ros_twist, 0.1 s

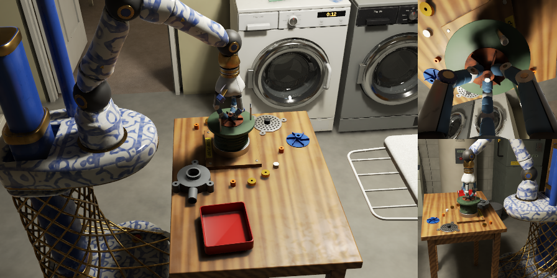R 477 27 946, 1 0 -100, -62 78 0, 15, tips 0 -15 146, 14 7 147, -13 8 146. Base. Camera 410 -1197 1784, -1 80 -61, 100 -3 -4

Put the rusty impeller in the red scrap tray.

twist: {linear: {x: 0.000, y: 0.001, z: 0.021}, angular: {x: 0.00, y: 0.00, z: 0.00}}
gripper: {position: 0.000}
thumb: {thumb_x: 0.000, thumb_y: 0.000, thumb_z: 0.000}
index: {index_x: 0.000, index_y: 0.000, index_z: 0.000}
middle: {middle_x: 0.000, middle_y: 0.000, middle_z: 0.000}
cmd_vel: {linear: {x: 0.000, y: 0.000}, angular: {z: 0.00}}
